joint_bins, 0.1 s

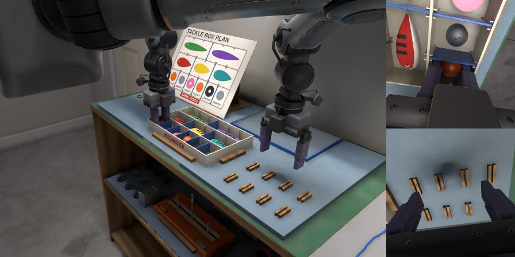R joints 103 50 -124 108 -65 1 -35, 447 -297 97, 0 0 -100, 1 -100 0, 93. L joints 88 30 -116 115 -66 -12 83, 371 134 38, 0 0 -100, -100 -1 0, 30. Torso joints 563. Base. Camera -153 -692 510, 56 70 -45, 78 -62 1

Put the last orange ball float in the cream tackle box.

128 128 128 128 128 128 128 251 128 129 128 129 128 128 127 0 128 128 128 128
